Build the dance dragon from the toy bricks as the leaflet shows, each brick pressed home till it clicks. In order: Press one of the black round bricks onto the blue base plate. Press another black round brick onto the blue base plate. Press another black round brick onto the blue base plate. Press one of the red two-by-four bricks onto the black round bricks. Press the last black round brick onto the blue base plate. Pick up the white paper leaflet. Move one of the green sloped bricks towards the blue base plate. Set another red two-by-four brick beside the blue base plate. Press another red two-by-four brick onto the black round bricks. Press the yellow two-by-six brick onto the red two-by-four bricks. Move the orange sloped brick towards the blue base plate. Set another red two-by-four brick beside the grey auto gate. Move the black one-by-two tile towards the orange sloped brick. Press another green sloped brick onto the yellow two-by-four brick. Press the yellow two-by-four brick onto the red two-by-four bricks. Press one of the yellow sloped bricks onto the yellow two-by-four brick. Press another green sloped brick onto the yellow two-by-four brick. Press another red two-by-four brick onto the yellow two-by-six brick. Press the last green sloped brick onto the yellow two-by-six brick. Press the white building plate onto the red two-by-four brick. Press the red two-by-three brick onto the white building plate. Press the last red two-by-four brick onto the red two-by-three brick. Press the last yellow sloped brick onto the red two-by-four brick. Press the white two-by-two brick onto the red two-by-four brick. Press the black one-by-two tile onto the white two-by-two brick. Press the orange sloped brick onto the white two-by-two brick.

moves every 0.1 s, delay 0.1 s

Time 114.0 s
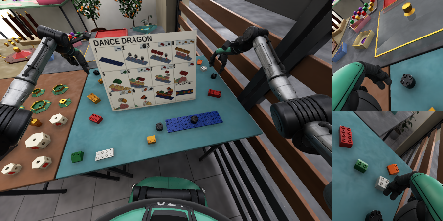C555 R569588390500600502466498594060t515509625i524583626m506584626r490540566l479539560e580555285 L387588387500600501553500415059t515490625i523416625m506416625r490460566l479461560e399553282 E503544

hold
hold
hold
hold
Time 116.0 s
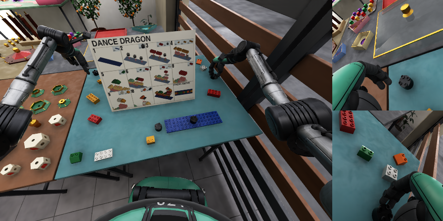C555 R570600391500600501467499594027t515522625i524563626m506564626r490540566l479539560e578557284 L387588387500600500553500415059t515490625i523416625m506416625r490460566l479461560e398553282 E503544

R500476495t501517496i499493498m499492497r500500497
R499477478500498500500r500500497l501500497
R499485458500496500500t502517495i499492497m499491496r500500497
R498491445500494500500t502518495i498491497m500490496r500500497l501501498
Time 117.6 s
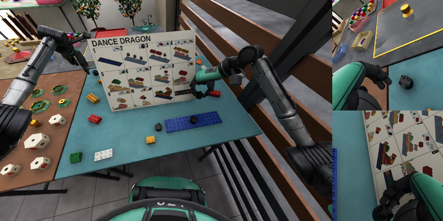C555 R533588338501600502408500539024t516524624i524563625m506564626r490542556l478542551e591574264 L387588387500600500553500415059t515490625i523416625m506416625r490460566l479461560e398553282 E503544

R494502498
hold
hold
L487496495500498500500
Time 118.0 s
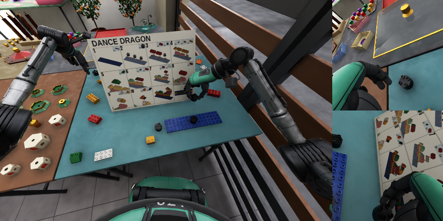C555 R530589337500600501406500533024t516524624i524563625m506564626r490542556l478542551e590574264 L387588387500600501553500415059t515490625i523416625m506416625r490460566l479461560e398553282 E503544

L472492490500495500500
L456487485500493500500
L447485482500491500500
L444483481500490500500
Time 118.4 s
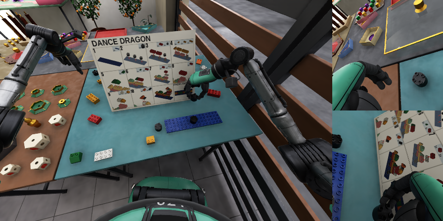C555 R530589337500600501406499533024t516524624i524563625m506564626r490542556l478542551e590574264 L374584383500600500559500419059t515490625i523416625m506416625r490460566l479461560e393550279 E503544

L447485481500491499500
L458488485500493500500
L469491489500495500500
L484494494
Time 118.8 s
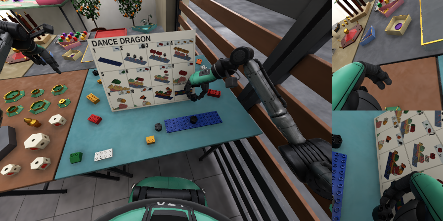C555 R530589337500600501406499533024t516524624i524563625m506564626r490542556l478542551e590574264 L354579376501600500568500427059t515490625i523416625m506416625r490460566l479461560e389546277 E503544

hold
hold
L500500500
B500500499
B497503490
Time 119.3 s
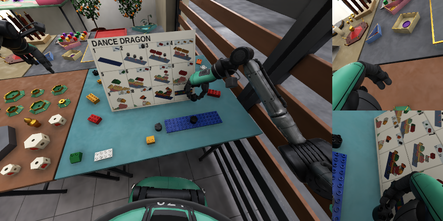C555 R530589337500600501406500533024t516524624i524563625m506564625r490542556l478542551e590574264 L351578375501600500569500428059t515490625i523416625m506416625r490460566l479461560e389546277 E503544

B493509473
B488515455
R499499498501500500500 B485519444
B484520439
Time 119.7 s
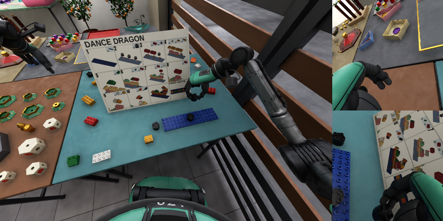C555 R530589337500600501406500533024t516524624i524563625m506564625r490542556l478542551e590574261 L351578375501600500569500428059t515490625i523416625m506416625r490460566l479461560e389546278 E503544

B485520441
R500500501 B487516450
B491511466
hold
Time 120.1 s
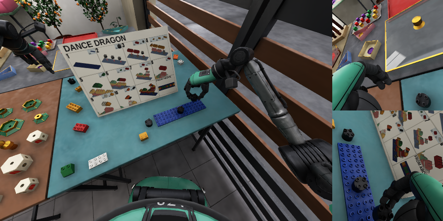C555 R530589337500600502406499533024t516524624i524563625m506564625r490542556l478542551e590574263 L351578375501600500569500428059t515490625i523416625m506416625r490460566l479461560e389546277 E503544

hold
hold
hold
hold
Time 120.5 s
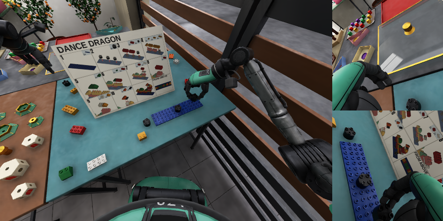C555 R529589337500600502406499533024t516524624i524563625m506564625r490542556l478542551e590574264 L351578375500600500569500428059t515490625i523416625m506416625r490460566l479461560e389546276 E503544

hold
hold
hold
R500502500500499500500
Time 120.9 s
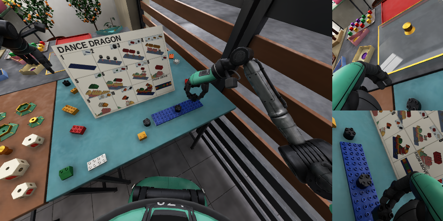C555 R530589337500600502406499533024t516524624i524563625m506564625r490542556l478542551e590574264 L351578375501600500569500428059t515490625i523416625m506416625r490460566l479461560e389546276 E503544

R499508501500496500500
R499515502500494500500
R499517501500495500500
R500516500
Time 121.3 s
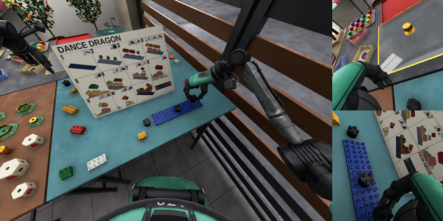C555 R529593338500600502404499528024t516524624i524563625m506564625r490542556l478542551e589575264 L351578375501600500569500428059t515490625i523416625m506416625r490460566l479461560e389546277 E503544

R500514500
R500512500
R500510500
R500508499
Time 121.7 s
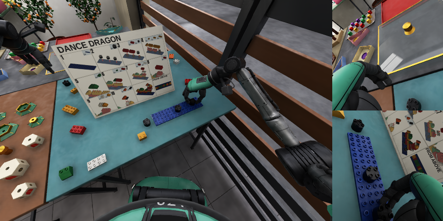C555 R529599338500600502404499527024t516524624i524563625m506563625r490542556l478542551e589576263 L351578375501600500569500428059t515490625i523416625m506416625r490460566l479461560e389546277 E503544

R500509499t500521494m499490496r500501500
hold
hold
hold
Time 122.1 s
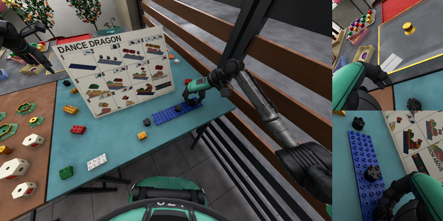C555 R529600338500600502404499527024t516524624i524562625m506563625r490543556l478542551e589577263 L351578375501600500569500428059t515490625i523416625m506416625r490460566l479461560e389546277 E503544

R501506499
R501507499
hold
hold
R501508499
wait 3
Rt500521495m500491497
hold
hold
R501505500t500515497i499493498m500493498 L501514502
R500503500t500504499i500498499m500498499 L501529504
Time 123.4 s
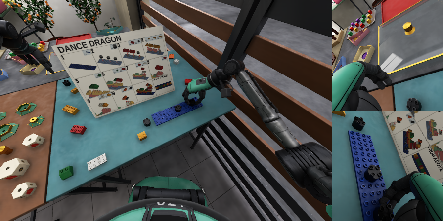C555 R529600338500600502404499527024t515524624i524563625m506563625r490543556l478542551e589577263 L351579376501600501569500428059t515490625i523416625m506416625r490460566l479461560e389547277 E503544

R500502500t500499500i500501500m500501500 L502535504
R500500500t500499500i500501500 L501529503
R501489501500501500500t500499500i500502500m500502500 L501518501
R501477503500503500500t500498500i500503500m500502500
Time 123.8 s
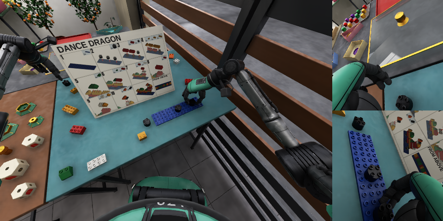C555 R529598338500600502404499528029t516521624i524564625m506565625r490543556l478542551e589576263 L352591376501600500569500428059t515490625i523416625m506416625r490460566l479461560e391550277 E503544

R501477512500512500500t500495500i500509500m500508500r500499502l500499501
R502486522500522500500t500490500i500514500m500513500r500498503l500498504
R503493529500528500500t500487500i500516500m500516500r500499503l500499503
R503495531500530500500t500492500r500499506l501499505
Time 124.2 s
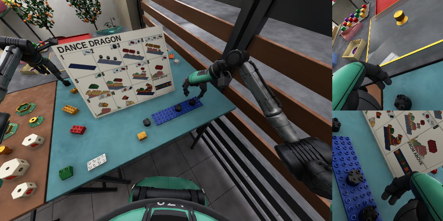C555 R530592346500600501414499552052t515512624i524579625m506578625r490541559l478540554e587574266 L352591377501600500569500428059t515490625i523416625m506416625r490460566l479461560e391550277 E503544

R503497531501530500500t500498500m501506500r500499505
R503497531501530500500r500499505l500500503
R503497531501531500500r500500502l500500502
R503498532501531500500r500500502l500500502
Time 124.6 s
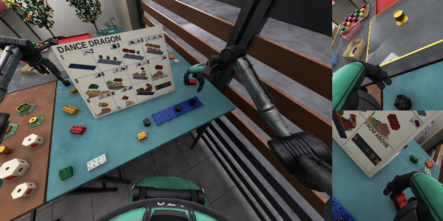C555 R532590359499600501444499583059t515510624i524584625m507584625r490540565l478540558e583574270 L352591377501600500569500428059t515490625i523416625m506416625r490460566l479461560e391550277 E503544

R503499532501530500500
R503499531501530499500
R503500529501529499500
R503502526501527499500
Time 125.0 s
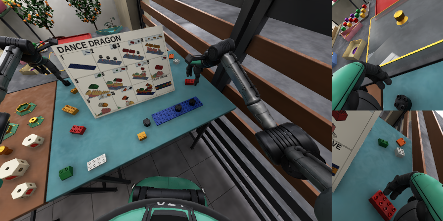C555 R533590372499600502483498599059t515510624i524584625m507584625r490540566l478540559e574572276 L352591377501600500569500428059t515490625i523416625m506416625r490460566l479461560e391550277 E503544

R502505521500521500500
R501507515501515500500
R501505508501508499500
hold
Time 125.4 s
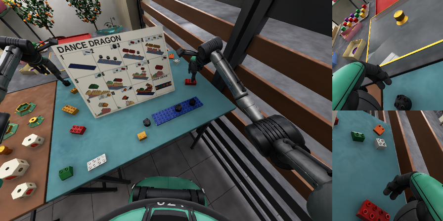C555 R534592378499600502506498600059t515510624i524584625m507584625r490540566l478540559e569570280 L352591376501600500569500428059t515490625i523416625m506416625r490460566l479461560e391550276 E503544

hold
hold
hold
L500508502500501501500t500497500i500503500m500503500
L500516503500503501500t500495500i500505500m500505500
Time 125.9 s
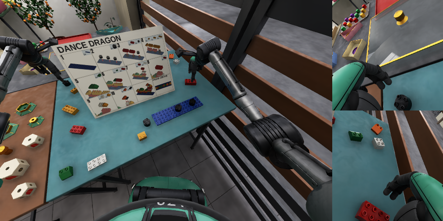C555 R534592378500600502506498600059t515510624i524584625m507584625r490540566l478540559e569570280 L352592377500600500569500427058t515490625i523417625m506416625r490460566l479461560e391551277 E503544

L500522503
L500521502t500496500i500505500m500505500
R500500500 L500516500t500496500i500505500m501505500
L500510499t500496500i500505500m501505500
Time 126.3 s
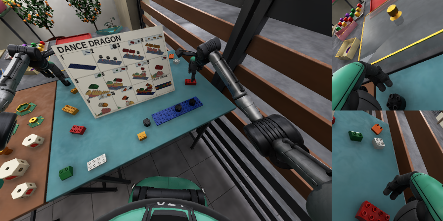C555 R534592378500600502506498600059t515510624i524584625m507584625r490540566l478540559e569570280 L352600378500600500567500426048t515485625i523422625m506422625r490460566l479461560e393552278 E503544

Lt500496500i500505500m500505500
Lt500496500i500505500m500505500
L500500500t500496500i500505500m500505500
Lt500496500i500505500m500505500
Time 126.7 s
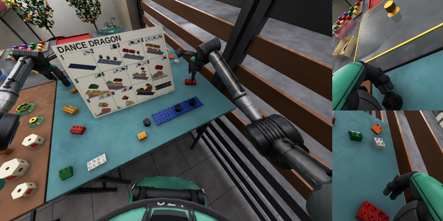C555 R534592378500600502506498600059t515510624i524584625m507584625r490540566l478540559e569570280 L352602378500600500567500426036t515480625i523429626m506428625r490460566l479461560e393553278 E503544

Lt500495500i500505500m500505500
Lt500495500i500505500m500505500
L500498500t500495500i500506500m500505500
L500494500t500496499i500502499m500502499
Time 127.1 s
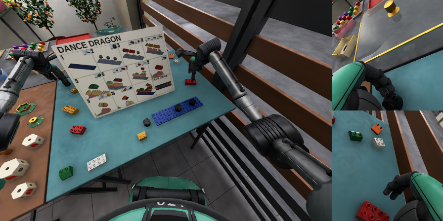C555 R534592378500600502506498600059t515510624i524584625m507584625r490540566l478540559e569570280 L352602378500600500567500426027t515476625i523434626m506434626r490460566l479461560e393553278 E503544

L500482500t500488497i499505498m500504498r500499498l500500498
L501468500t501480494i499508497m499507496r500500497l501500497
L500452499t502479494i499509497m499509496r500500497
L500442499500501500500i499510497m499511496r500500497l501499497
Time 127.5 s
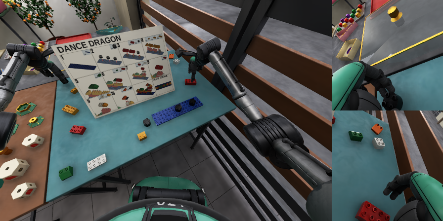C555 R534592378500600502506498600059t515510624i524584625m507584625r490540566l478540559e569570280 L352593378500600500567500426025t515474624i524435625m506434625r490460564l479461557e392550278 E503544

L501437499r500500497
L501437499r500500497l500500498
L501439500i498510497r500500497l500500498
L503441499
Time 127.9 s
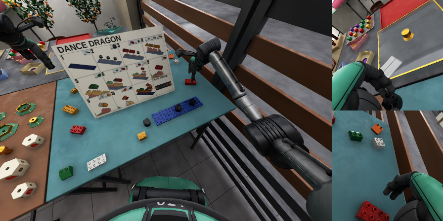C555 R534592378500600502506498600059t515510624i524584625m507584625r490540566l478540559e569570280 L352567378500600501567501425024t516474624i524435625m506435625r490460560l479460555e391540281 E503544

L507442497499502500500r500499497l500499498
L512444495500503500500e501474506
L522448491500505500500
L530454487500506500500t501480494r500499499l500499498
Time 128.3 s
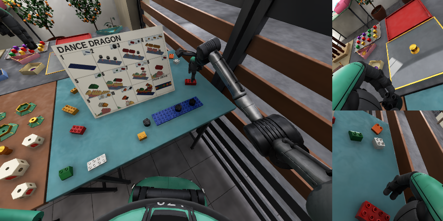C555 R534592378500600502506498600059t515510624i524584625m507584625r490540566l478540559e569570280 L355544376500600500565501424024t516474624i523435625m505435625r490459557l478459552e392531283 E503544

L539464484500509500500
L546474481500510499500
L551486479499511499500r499499499
L553493479499511500500
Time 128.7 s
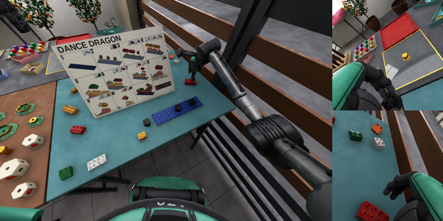C555 R534592378500600502506498600059t515510624i524584625m507584625r490540566l478540559e569570280 L373530369500600501555501416024t515474624i523435625m505435625r490458557l478458551e389533280 E503544

L554498479499512500500
L554501478499512499500e496512493
L554502478499512499500e497510494
L555502477499512499500e497505495
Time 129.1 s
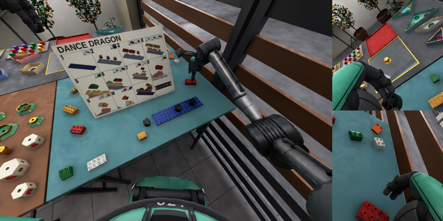C555 R534592378500600502506498600059t515510624i524584625m507584625r490540566l478540559e569570280 L395529360499600501540501408024t515474624i523435625m505435625r490458556l478458551e387539277 E503544

L557501477499513499500e493496493
L559501477499513499500e491488492
L561502476499513499500e493486495
L562502475499513499500e499489501
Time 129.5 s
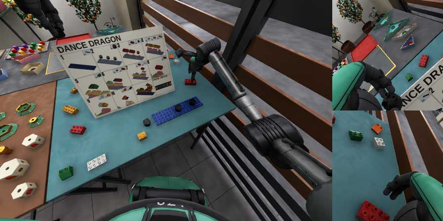C555 R534592378500600502506498600059t515510624i524584625m507584625r490540566l478540559e569570280 L418530351499600501523501403024t515474624i523435625m505435625r490458556l478458551e385535274 E503544

L563502475499513499500e503490506
L564502475499514499500e506488509
L564502475499514499500e510488513
L564502475500514499500e514488516
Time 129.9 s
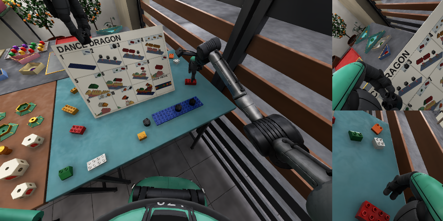C555 R534592378500600502506498600059t515510624i524584625m507584625r490540566l478540559e569570280 L444531340499600500505500400024t515474624i523435625m505435625r490458556l478458551e387530278 E503544

L565503475500514499500e519489520
L564504475499514499500e521488521
L563511475499513499500e525493522
L560519476500512499500
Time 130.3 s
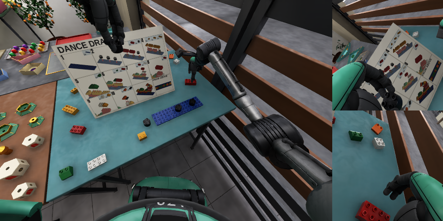C555 R534592378500600502506498600059t515510624i524584625m507584625r490540566l478540559e569570280 L470532330499600500485500401024t515474624i523435625m505435625r490458556l478458551e396526287 E503544

L553532479500511499500
L543544483500510499500
L531555488500507499500
L519562493500504499500
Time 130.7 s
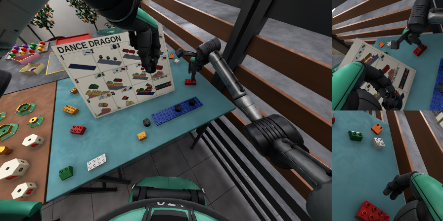C555 R534592378500600502506498600059t515510624i524584625m507584625r490540566l478540559e568570280 L490547321499600500470500404024t515474624i523435625m505435625r490458556l478458551e404533292 E503544

L509566497500502500500e494528492
L503567499e492531488
L500565500t500480494i499511497m501510496r500499500
L499561500
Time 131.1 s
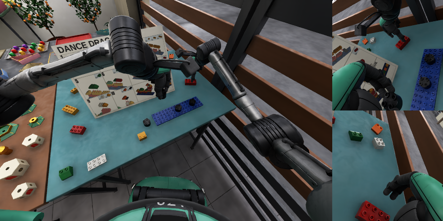C555 R534592378500600502506498600059t515510624i524584625m507584625r490540566l478540559e569570280 L494574320499600500468500405024t515474624i523435625m505435625r490458556l478458551e402546288 E503544

L498549500
L499535500
L499518501
hold
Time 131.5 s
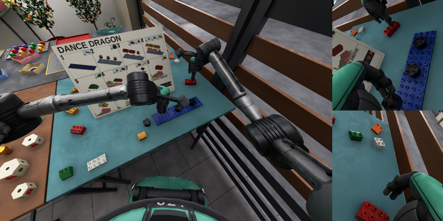C555 R534592378500600502506498600059t515510624i524584625m507584625r490540566l478540559e569570280 L494593320500600500468500405024t514474624i524436625m507434625r490457556l478458551e401553285 E503544

L499500500
hold
L500500500t503480494i498510497
hold
L501501499500498500500
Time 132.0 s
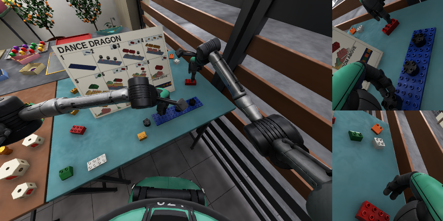C555 R534592379500600502506498600059t515510624i524584625m507584625r490540566l478540559e569570280 L494593320500600500468500405024t514474624i524436625m507434625r490457556l478458551e401553284 E503544

L501504498500493500500
L502508498500492500500
L501511499
L500513499
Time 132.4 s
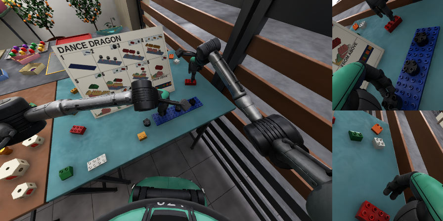C555 R534592379500600502506498600059t515510624i524584625m507584625r490540566l478540559e569570280 L494596319500600500475500403024t515474624i524436625m507434625r490457556l478458551e403555285 E503544

L500513499
L500511500
L500509500
L500509500t504480494
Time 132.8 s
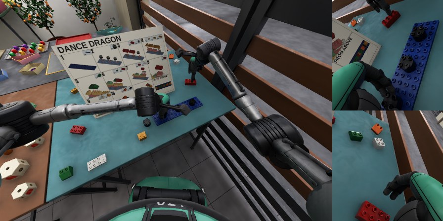C555 R534592379500600502506498600059t515510624i524584625m507584625r490540566l478540559e569570280 L494600319500600500475500403024t514475624i524436625m507435625r490457556l478458551e403557284 E503544

hold
L499506500
hold
L499506499
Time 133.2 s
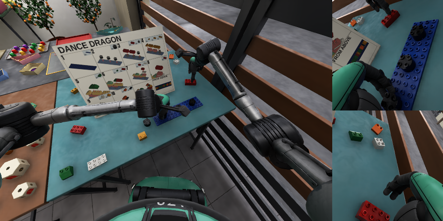C555 R534592379500600502506498600059t515510624i524584625m507584625r490540566l478540559e569570280 L494601320500600501475501403024t514475624i524437625m507435624r490457556l478458551e403557284 E503544

L499507499t505479494m499509497
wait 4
L498507500
hold
L499507499499499501500
hold
hold
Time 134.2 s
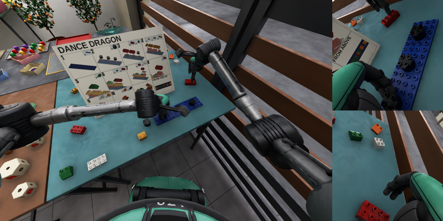C555 R534592379500600502506498600059t515510624i524584625m507584625r490540566l478540559e569570280 L494601319500600501475501403024t515475624i524437625m506435624r490457556l478458551e403557284 E503544

R500508500499500500500t500503500i500497500m500497500 L499505500t504484496i499507498m500507498
R500516501t500505500i500495500m500495500 L499503500t501495499i499502499m500502499
R499521501i500495500m500495500 L500503500t500501500i500499500m500499500
R499519501t500504500i500495500m500495500 L500500500t500501500i500499500m500499500
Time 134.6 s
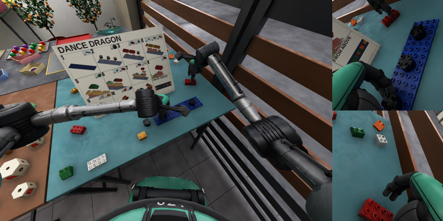C555 R534598379500600501506499600051t515514624i524579625m507580625r490540566l478540559e568571279 L494601319500600500476500403026t514476624i524435625m506434624r490457556l478458551e403557284 E503544

R500515500t500504500i500495500m500495500 L499487501t500501500i500498500m500498500
R500510499t499504500i500495500m500495500 L496472504500499500500t500502500i500498500m500498500
R500505499t499504500i500495500m500495500 L487459514499495500500t500505500i500493500m500494500r500501501l500501501
Rt500504500i500495500m500495500 L478454524497491500500i500493500r500500503
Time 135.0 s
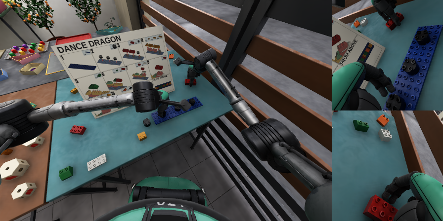C555 R534602379500600501506499600040t515518624i524573625m507573625r490540566l478540559e568573278 L492592322499600500479500402033t514479624i524432625m506431625r490457556l478459551e402554285 E503544

Rt500504500i500495500m500495500 L472452532497489500500t501502500m500495500r500501504l500501504e494475506
Rt500505500i500495500m500495500 L471452535497488501500e495474507
R500498500t500505500i500495500m500495500 L470452535497488501500r500503504l501501506
R500495500t500505500i500495500m500495500 L470453534496488500500r500502504
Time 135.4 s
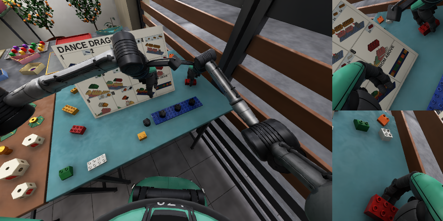C555 R534602378500600501506499600030t515522625i524567625m506567625r490540566l478540559e568573278 L480572336499600495495495400040t515481624i524427625m507426625r490459561l478460555e400544287 E503544

R500486500t500501500i500499500m500499500 L470455533497488500500l501501504
R498478497500499500500t501512497i499495498m500496498r500500499 L471456533497489500500m500500501r500500502
R490478485500496500500t502524493i498490497m499491496r500500497l501500498 L472457531497489500500r500500502
R481483471500493500500t503531489i498486495m499486494 L473458530498489500500
